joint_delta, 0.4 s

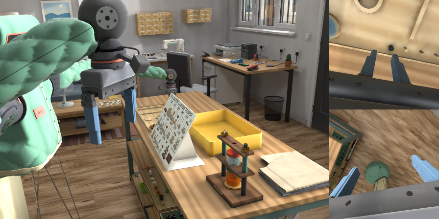R joints 146 81 -118 100 -77 116 -134, 587 -651 521, 0 0 -100, -43 -90 0, 110. L joints 83 80 -95 73 -87 78 10, 688 862 83, 0 -1 -100, -29 96 -1, 31. Torso joints 650. Base. Camera 707 -1216 742, -3 95 -32, 100 2 -5

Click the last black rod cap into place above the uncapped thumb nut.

L485498499474506483475500 B500500500
